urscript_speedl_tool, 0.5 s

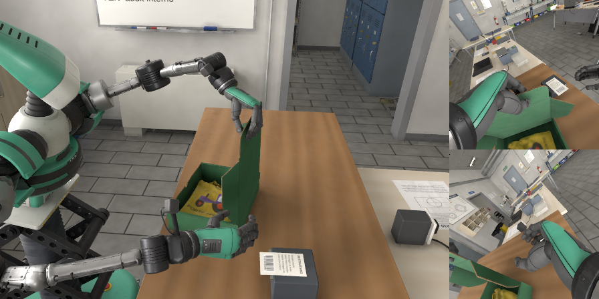R 36 565 674, 38 18 91, 92 1 -39, 45, tips 14 17 124, 21 77 125, 4 77 125, -13 78 122, -27 80 109. L 62 463 898, -1 92 -39, -96 10 26, 0, tips 15 -39 124, 20 -52 125, 4 -53 125, -12 -53 122, -28 -53 110. Base. Camera 1597, 0 49 87, 100 -1 0

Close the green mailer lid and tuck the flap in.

speedl(in_tool([0.000, 0.000, 0.000, 0.00, 0.00, 0.00]), a=5) # right
rq_move(134) # right
set_thumb([0.000, 0.000, 0.000]) # right
set_index([0.000, 0.000, 0.000]) # right
set_middle([0.000, 0.000, 0.000]) # right
set_ring([0.000, 0.000, 0.000]) # right
set_little([0.000, 0.000, 0.000]) # right
speedl(in_tool([0.022, -0.022, 0.011, 0.06, -0.02, -0.16]), a=5) # left
rq_move(255) # left
set_thumb([0.000, 0.000, 0.000]) # left
set_index([0.000, 0.000, 0.000]) # left
set_middle([0.000, 0.000, 0.000]) # left
set_ring([0.000, 0.000, 0.000]) # left
set_little([0.000, 0.000, 0.000]) # left
set_base([0.000, 0.000, 0.000])
